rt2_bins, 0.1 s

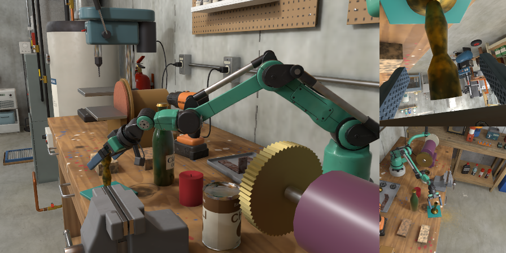R 564 -33 96, 71 -23 -66, 31 95 0, 76. Camera 207 738 376, 17 -96 -23, -98 -18 0

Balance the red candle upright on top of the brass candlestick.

0 120 130 132 128 128 128 1
